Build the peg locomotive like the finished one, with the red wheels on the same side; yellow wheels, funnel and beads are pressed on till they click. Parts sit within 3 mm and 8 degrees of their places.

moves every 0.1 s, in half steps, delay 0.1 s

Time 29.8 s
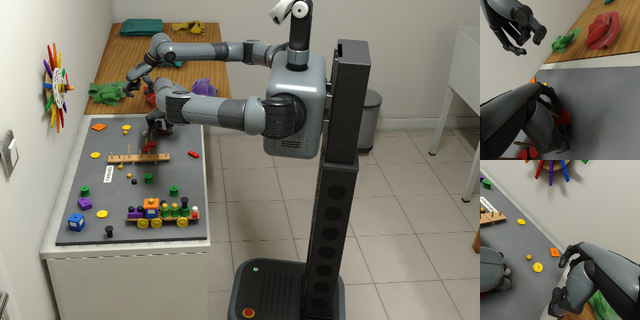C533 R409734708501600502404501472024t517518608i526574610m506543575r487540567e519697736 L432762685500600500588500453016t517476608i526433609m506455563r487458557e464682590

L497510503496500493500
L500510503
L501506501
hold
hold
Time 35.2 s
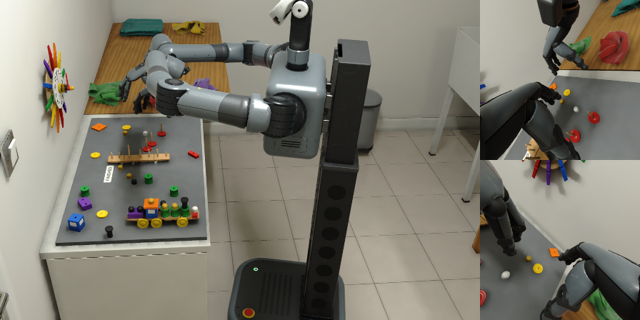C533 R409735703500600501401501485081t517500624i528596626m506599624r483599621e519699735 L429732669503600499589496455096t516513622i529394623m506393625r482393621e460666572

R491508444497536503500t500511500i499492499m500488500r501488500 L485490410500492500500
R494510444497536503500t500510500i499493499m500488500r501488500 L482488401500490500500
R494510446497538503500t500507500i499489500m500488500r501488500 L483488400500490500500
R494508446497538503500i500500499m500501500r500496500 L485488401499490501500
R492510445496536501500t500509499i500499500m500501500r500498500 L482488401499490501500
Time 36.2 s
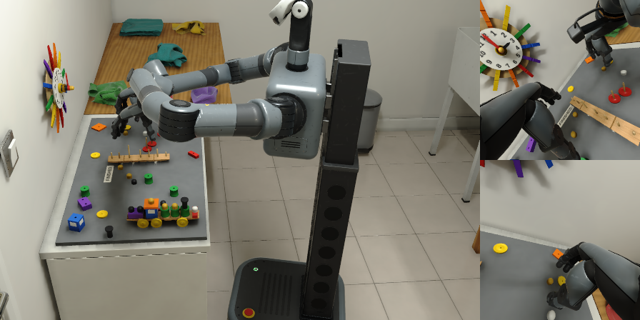C533 R405740675495600497413497550051t517514624i527581625m506582625r484581621e502712717 L421726617501600500596499472096t516513622i529394623m506393625r482393621e471659527

R492510445499536501500t500501500i500499500m500499500 L483488403499490499500
R492510445497536500500t500496500m500498500 L482488401500490500500
R492510445496538501500 L482490401500490500500
R492508445497538503500 L483488405499490501500
R494510446499536501500 L486490414499490501500
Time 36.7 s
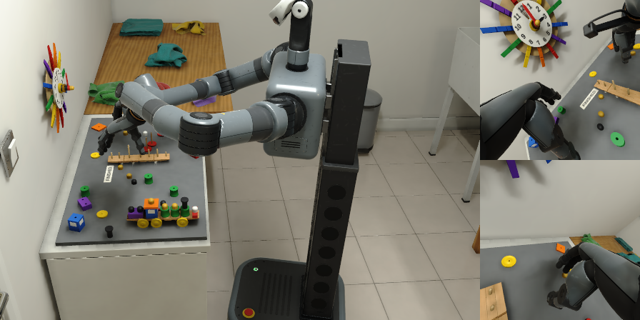C533 R403742658491600497439497579050t517514624i527580625m506580625r484581621e492715700 L416722588500600500599500483096t516513622i529394623m506393625r482393621e486658510

R492510448499536501500e469496431 L489492434500492500500
R492510448497536503500e471492430 L492494456
R492510448497536503500e475492425 L495498479500498500500
R492510445496536501500e474480427
R492512445496536501500e471466432
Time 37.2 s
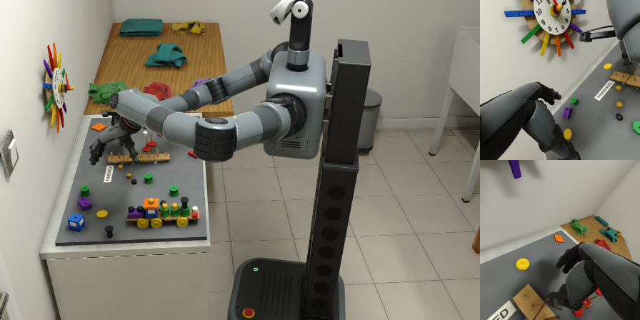C533 R401745645488599498467498594050t517514624i527580625m506580625r484581621e484713680 L415721579500600500599500486096t516513622i529394623m506393625r482393621e492657506

R492518448497536503500e475462437
R495526465499526501500e488478449
R498530482499512501500
R500522494500504500500
hold
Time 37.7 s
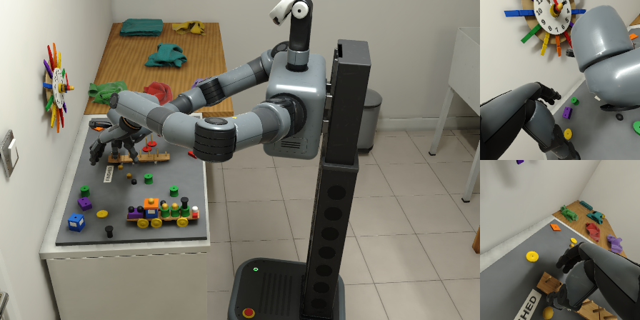C533 R400751636486599500486498599050t517514624i527580625m506580625r484581621e481708668 L415721579500600500599500486096t516513622i529394623m506393625r482393621e492657506

hold
hold
hold
hold
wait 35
R499516499 Lt500491502i500502501m500502500r500502500
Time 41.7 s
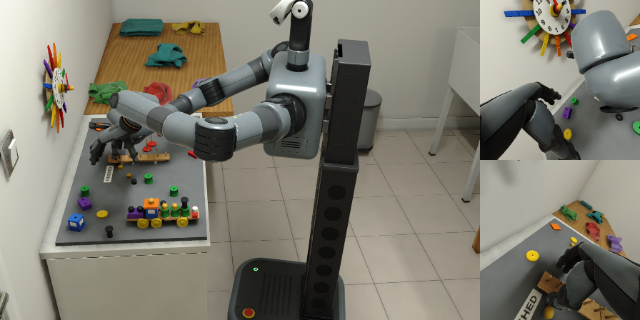C533 R400751637487599500486498599050t517514624i527580625m506580625r484581621e481708668 L415722579500600500599500486096t516513622i529394623m506393625r482393621e492657506

R497530497 Lt500486502i499507501m500508500r501507500
R499530496 Lt500483501i499511501m500512500r501511500
R500522497 Lt500487500i499512500m500512500r501511500
R500514500 Lt500489500i499511500m500512500r501511500
R500508500 Lt500488500i499512500m500512500r501511500
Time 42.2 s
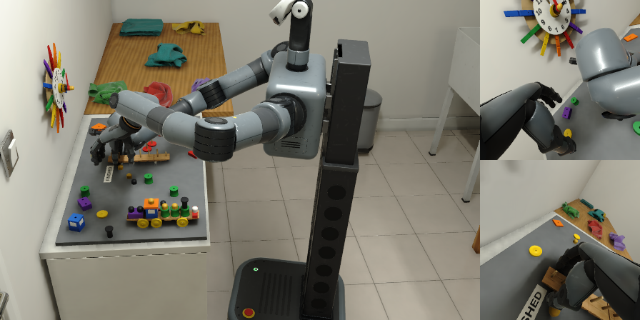C533 R399757636487599500486498599050t517514624i527580625m506580625r484581621e482709666 L415722579500600500599500486071t517494623i528407625m506406625r483406621e492657506

Lt500491500i499512500m500512500r501511500
Lt500494500i499512500m500512500r501511500
Lt500497500i499510500m500511500r501511500
Lt500498500i500505500m500505500r500505500
Lt500498500i500503500m500504500r500505499
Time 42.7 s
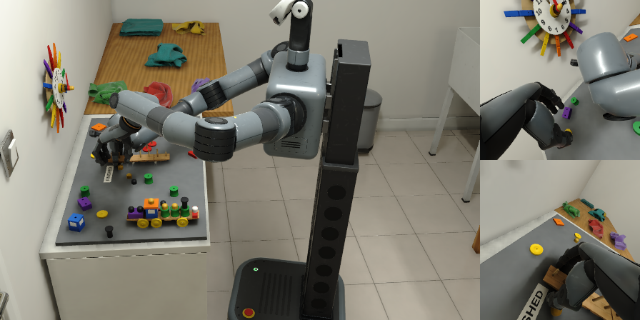C533 R399758636487599500486498599050t517514624i527580625m506580625r484581621e483710665 L415722579500600500599500486042t517483624i526425625m506425625r485424621e492657506

Lt500497500
Lt501500500m500501500r500503500
Rt500504500i500496500m500495500r500495500 Lt500499500i500501500r500501500
Rt500505500i500495500 Lt500497500i500502500m500501500
Ri500495500m500495500r500495500 Lt500489498i500506499m500503499
Rt500504500i500495500m500495500r500495500 Lt500498500i500499500m500501500
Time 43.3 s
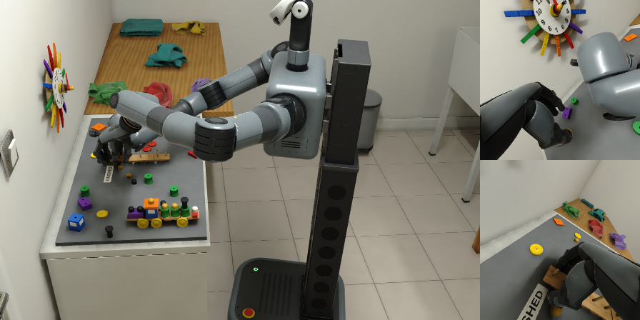C533 R399758636487599500486498599042t517517624i526576625m506575625r485576621e482710665 L415722579500600500599500486033t517478623i526429625m506428624r485427621e492657506

Rt500504500i500495500m500495500r500495500 Li500498500m500499500
Rt500504500i500495500m500495500r500495500
Rt500504500i499495500m500495500r500495500
Rt500501500i500499500m500499500r501494500 Lt500501500
Rt500508499i500497499m500499499r500499500
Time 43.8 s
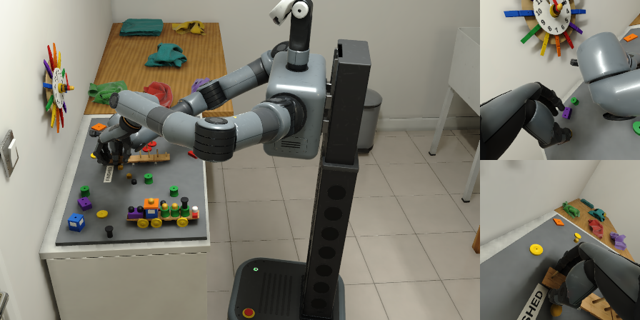C533 R399758636486599500486498599035t517519624i526570625m506570625r485569622e482710665 L415721579500600500599500486036t517479624i526427625m506427624r485427621e492657506

Rt501516496i499493498m500497498r500498499
Rt502523494i499489497m500495498r500497499
Rm500494498
Rt501521495i499488497m500493498
hold
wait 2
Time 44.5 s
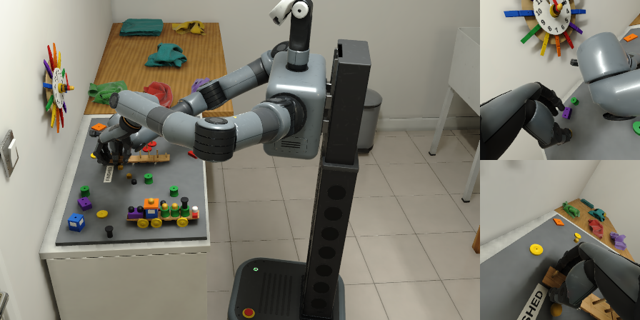C533 R399758636487599500486498599032t517522623i526570625m506570624r485570621e482710665 L415722579500600500599500486036t517479624i526427625m506427624r485427621e492657506

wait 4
R501494501497496500500
R503476503496490499500
R507462504496482499500e495496542 L503498508500504500500
R509460503494474497500e496490558 L509496525500516503500
R510462504490470496500e498488562 L513492544501528504500
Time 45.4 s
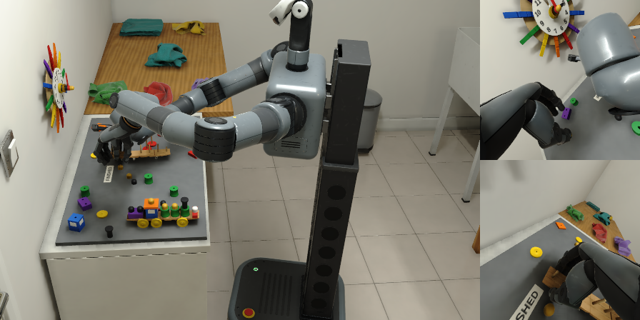C533 R401751636488599495473502596032t517522623i526570625m506570624r485570621e482709675 L415721582499600500598500481036t517479624i526427625m506427624r485426621e492657506

R511460506489470494500e502490558 L516492552503534506500
R511460506486472495500e505494552 L516492555503536506500
R510458504481474490500 L515492556503538506500
R509456506479478488500 L515490556503536506500
R510458507474482486500 L516492555504536507500
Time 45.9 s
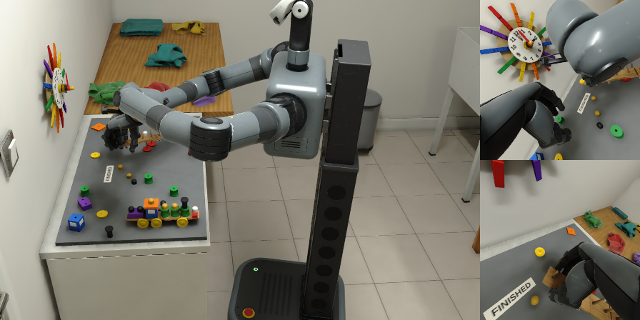C533 R404740637499598478451519585032t517522623i526570625m506570624r485570621e483707688 L419719597495600503586506449036t517479624i526427625m506427624r485426621e488659508

R510460507473488485500 L518492556507536507500
R507462507473492482500 L518490562510534510500e483504514
R507462504473494482500 L519490563511530514500
R509464506473494482500 L521492565516526518500
R507464507473494482500e496476518 L521492562521520521500
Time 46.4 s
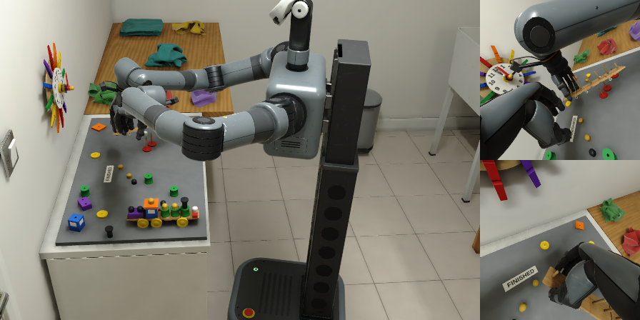C533 R407730638518587455449548572032t517522623i526570625m506570624r485570621e483706692 L423716615485598515565521427036t517479624i526427625m506427624r485426621e484661511

R507464507471494481500e495468523 L521494559526514522500
R507466507473494482500e496470521 L521494556527510524500
R507472504477496486500e496470521 L520494553527508524500
R503480503484498490500e497474517 L519494552529508522500
R501490501 L519496552529508522500
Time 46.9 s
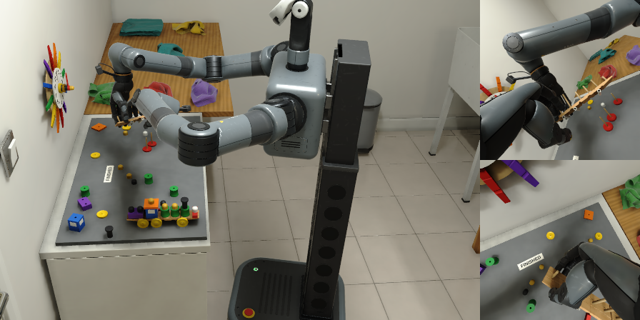C533 R409721639532571438456570557032t517522623i526570625m506570624r485570621e482698697 L429714633466584543548554431036t517479624i526427625m506427624r485426621e481667512

Re499496501 L516496549527506524500e492602503
L512494542524506521500e499608507
L507496530517504514500e504590507
L503498514509500508500e504548504
Le501516504
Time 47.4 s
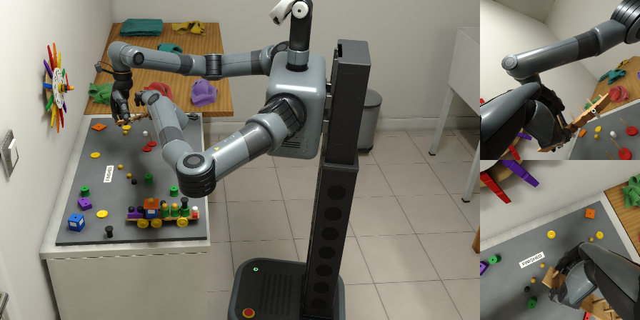C533 R409721639532571438456569557032t517522623i526570625m506570624r485570621e482697698 L431713642457571556537570439036t517479624i526427625m506427624r485426621e481689513

hold
hold
L499512504500502500500t500496500i500504500m500504500r500504500e499510504
L494524511499504501500t500495500i500505500m500505500e497526511
R500498500 L489530517m500505500r500505500e496538516
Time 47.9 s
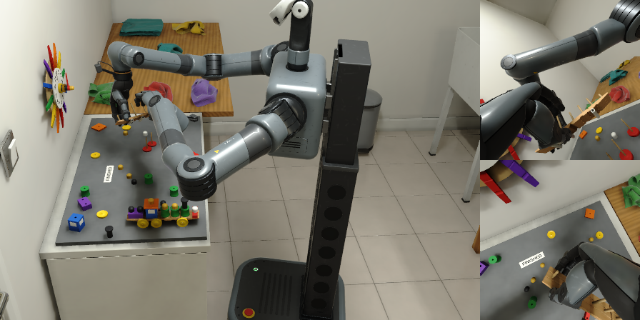C533 R409721639532571438456569557032t517522623i526570625m506570624r485570621e482697698 L430716643458571556535570438029t517476624i526431625m506431624r485430621e480692515

L485528521t500496500i500505500m500505500r500504500e493540521
L489520517t500496500i500505500m500505500r500504500e495528517
Rm500494499r500495498 L493512510t500496500i500505500m500505500r500504500e496514513
Lt500496500i500505500m500505500r500504500e499506504
Lt500496500i500505500m500505500r500504500
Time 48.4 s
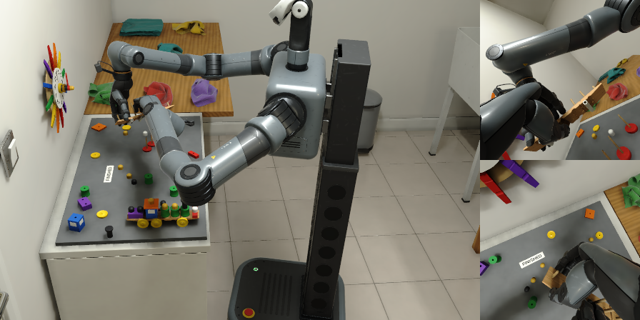C533 R409721639532571438456569557032t517521623i526570625m506570625r485569621e482697698 L428720646458571557535570438016t517470624i525438625m506438625r486436621e479699518

Rr500497499 L500500500t500496500i500505500m500505500r500504500
Lt500496500i500505500m500505500r500504500
Lt500496500i499505500m500505500r500504500
Lt500496500i499506500m500505500r500505500
Lt500495500i499506500m500505500r500505500
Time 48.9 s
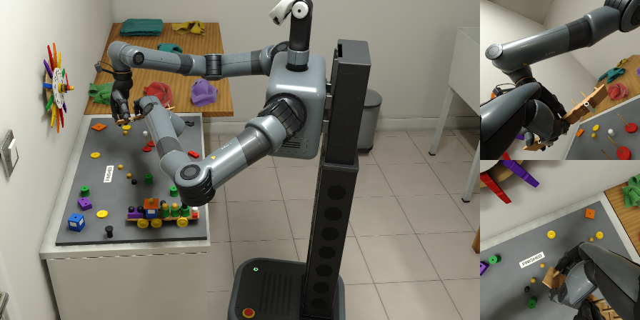C533 R409721639532571438456569557032t517522623i526570624m506570625r485570621e482697698 L427720646458571557535570438005t517466624i524444625m506444625r486442621e479699518

Lt500495498i500503498m500501499r501507500
Lt501485494i499507496m500503497r501507500
Lt503476490i499512494m500506496
Lt503475489i499513494r500505498
Li499514494m500507497r501506497
Rt501516497i499491498m500495499r500498499 Lt501481492i499511495m500506497
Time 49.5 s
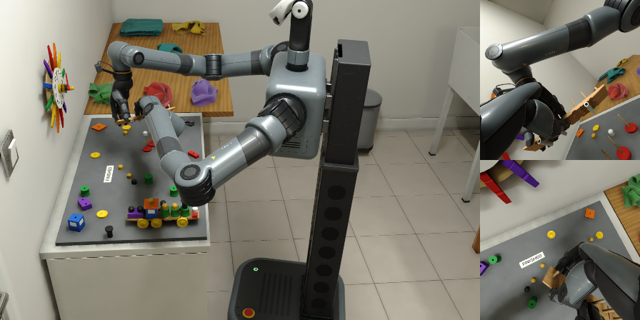C533 R409721639532571438456569557032t517521623i526570625m506570625r485570621e482697698 L427720646458571557535570438000t518462623i524446624m506446624r487447622e479699518

Rt500505499i500497499m500498499r500499500 Lt501480492i499512495
Rt500499500i500501500m500501500r500501500 Lt501478491i499513494m500507497
Rt500499500i500502500m500502500r500502500
Rt500499500i500502500m500502500r500502500
Rt500498500i500502500m500503500r500503500 Lm500506497
Rt500495500i500505500m500506500r499506500
Rt500491500i501510500m500511500r499511500
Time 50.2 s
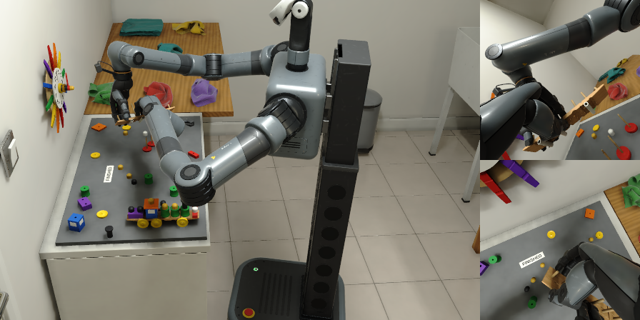C533 R409721639532571438456569557039t517518624i526573625m506574625r485573621e482697698 L427720646458571556535570438000t518463623i524446624m506446624r487447621e479699518

Rt500493500m500509500r499509500
hold
hold
hold
hold
R497490509e499486507
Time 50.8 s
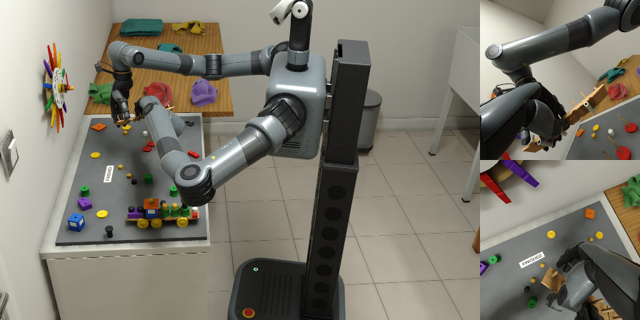C533 R409721639532571438456569557056t517511624i527582625m506583625r484583621e482697698 L427720646458571556535570438000t518463623i524446624m506446624r487447621e479699518

R492480517e497470514
R486468528e494464511
R484460540e493460510 Lt500478491i499513495r501506497
R481454543e496450513
R482458541501500501500e496454510 L501500501499500499500
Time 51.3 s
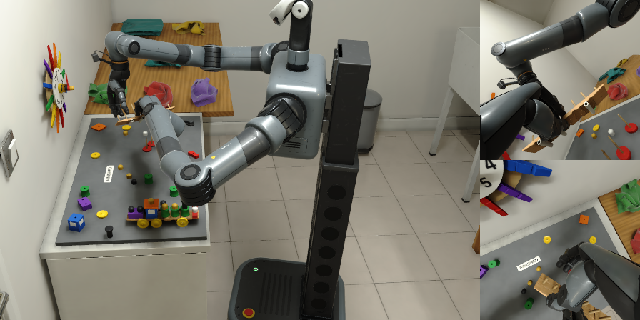C533 R405711648532571438456569557056t517511624i527582625m506584625r484583621e481687701 L427720646458571556536570438000t518463623i524446624m506446624r487448621e479699518

R491480544511498506500e502476513 L500504511491500492500
R501506548521496510500 L497508520481498485500t499484494i499509496m500504498r500505498
R502520558527496515500 L496510527476496482500t499485495m500503499
R502524564531496517500 L496514530473494479500
R504524565531494517500 L498516531473494479500i499508497e462464553
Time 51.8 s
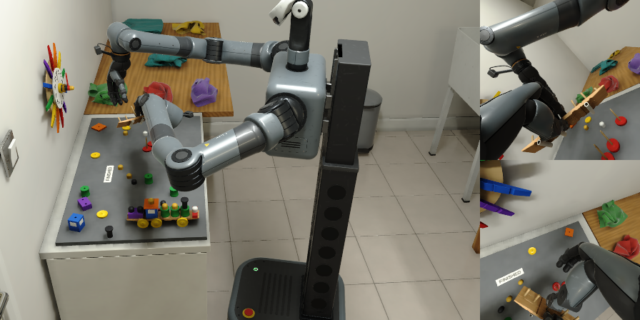C533 R404714662526585454448552567056t517511624i527582625m506584625r484583621e484685708 L427724651467584542546553429001t517463623i524446624m506446624r487448621e470688526

R504524562531494517500 L498514531473492479500e465472558
R504524562533494518500 L496516533474490478500e468482567
R504526565533492518500 L496518533476488479500
R504528571530488518500 L498518534477484480500
R505530575527484515500 L496518535480480480500
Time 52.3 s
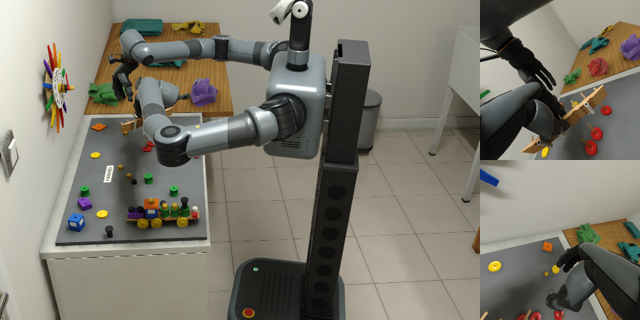C533 R404722683511598486434518573056t517511624i527583625m506584625r484583621e492687718 L426730660485598516564522426001t517463623i524446625m506446624r487448621e462683544

R505530578520476514500 L496520535483476483500
R504530576514470511500 L498520534486472486500
R502528572511466508500 L498520531490470487500
R502526569507464507500 L498520531491468489500
R502524566504464507500 L498518528493466493500
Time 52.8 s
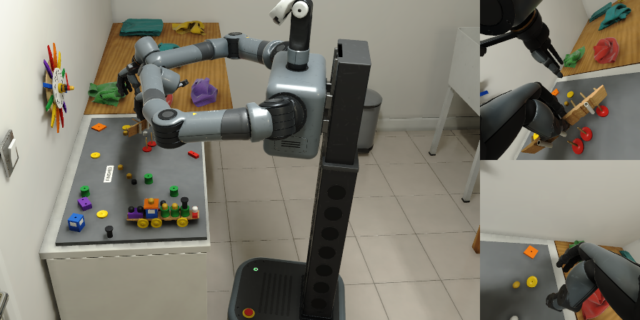C533 R404729702505600498415505553056t517511624i527583625m506584625r484583621e505688730 L426735668495600503582506443001t517463623i524446625m506446624r487448621e459683563

R502524566504466507500 L499516527494468494500t499483493i499509496m500504498r500505497
R502520558504472504500 L499514524496472496500t498485494m500503498
R502516544503478503500 L499512518499478496500
R502508521500488503500 L497506509499488499500i499508497r500504498
R500502506501496501500 L500500500500496500500
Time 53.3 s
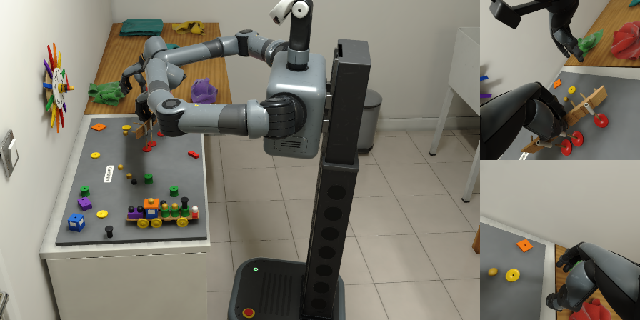C533 R404735716501600501405501532056t517511624i527583625m506584625r484583621e514688736 L425739673500600499593500463001t516463623i524446624m506446624r487448621e460682576

L501498499
R500498497
hold
L500500500
Rt500499500i500502500m500499499
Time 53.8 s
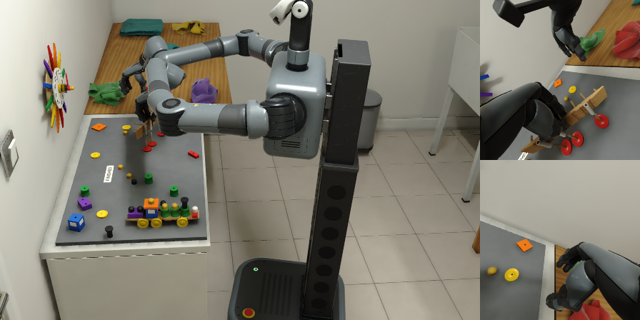C533 R404734716501600502405501531056t517511624i527583625m506584625r484583621e514688736 L425739673500600499593500463001t516463623i524446624m506446624r487448621e460682575

Rt500494501i501507502m500489496r501494499
Rt500486500i501515501m500470480r502474489 Lt500484494m500503499
Rt500481499i502518499m500465463r503462470
Rt500483498i501514498m500474460r502466456
Ri501508498r501483459
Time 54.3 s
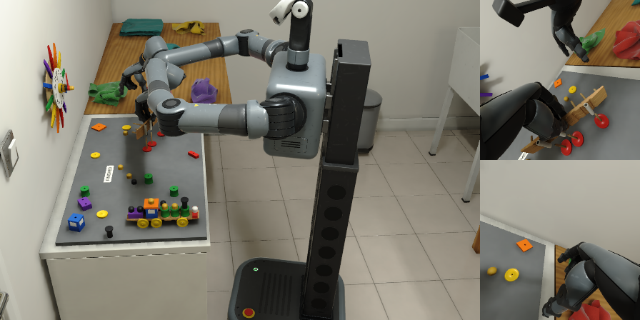C533 R404734716501600502405501531068t517490623i529604624m506545584r487542583e514688736 L425739673500600499593500463001t516463623i524446624m506446624r487448621e460682575

hold
Rm500499494r500500491
Rm500500496r500500497
hold
hold
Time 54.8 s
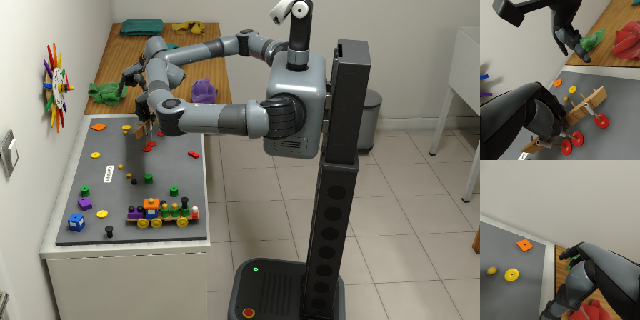C533 R404734716501600502405501531070t517488622i529605624m506544575r487540567e514688736 L425739673500600499593500463001t517463623i524446624m506446624r487448621e460682575

Lt501485495
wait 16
Rt500510501i499491501 L500504500504504499500
Rt500515501i498486501 L500506500508506497500
Rt500516497i498485499 L499504499507504498500
Rt500513491i499487492
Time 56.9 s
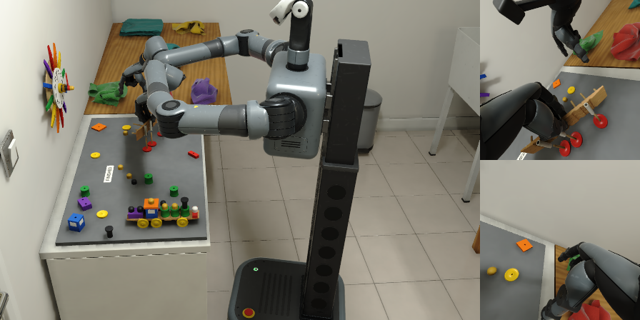C533 R404734715501600502405501531049t517502623i528591625m506544575r487540567e514688736 L425740673501600503592501461001t517463623i524446624m506446624r487448621e460684573

Rt500513485i499487485
Rt501509492i500492493
Rt501505499i500496499m500500498r500500498 Lt502484494
Rt500501497i500499496m500500499r500501500
Rt500501499i500499498
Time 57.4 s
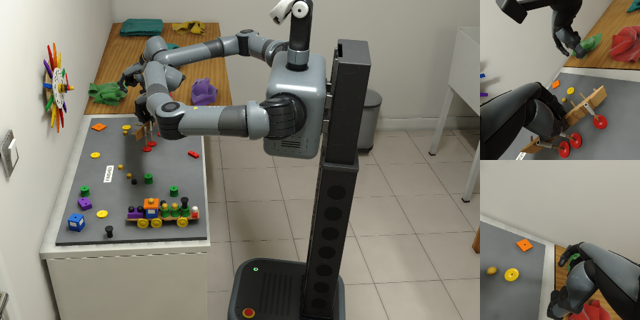C533 R404734716501600502405501531029t518515612i527578614m506544574r487540566e514688736 L425740673501600503592501461001t517463623i524445624m506446624r487448621e460684573

Rt500506498i500494498m500500498r500500498
Rt500499498i500500498m500500501r500499500
Rt500500499i500500499m500500501 L500500500503500500500
Rt500504499i500497498m500500498r500500499 L500504497507502498500
Rt500498500i500502500m500500501r500500501 L501506496508502497500t501483493i499509496
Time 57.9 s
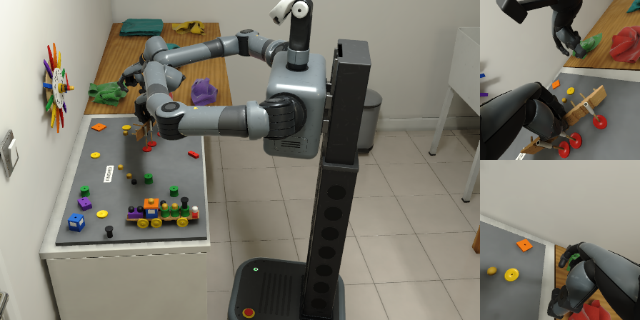C533 R404734716501600502405501531026t517517609i527575610m506544574r487540566e514688736 L425740673501600506592501460001t517463623i524445624m506446624r487448621e460685572

Rt500503499i500498499m500500499r500501499 L500506497
Rt500497499i500503499m500500502r500500502 L499506499
Rr500500501 L500506500t501482493i499510496m500504498r500505497
Li499511496
L500502500t501481493
